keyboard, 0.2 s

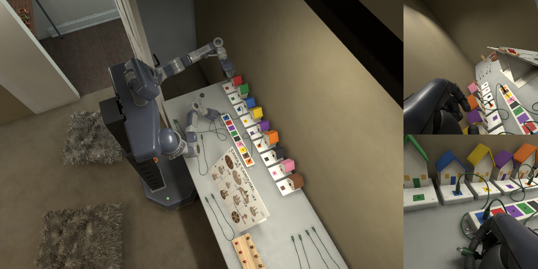R 43 1583 957, 17 89 42, 94 -2 -33, 1, tips 17 34 106, 19 56 108, 7 45 63, -10 41 56, -21 41 51. L 126 1325 1048, 19 87 -47, -33 50 80, 12, tips 18 -28 106, 18 -65 107, 7 -44 75, -10 -41 66, -21 -39 59. Base. Camera 1607, -3 89 45, 100 3 0

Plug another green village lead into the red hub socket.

R> d11 r51 s5 k7 q3 l2 x1 little 0 1 -1
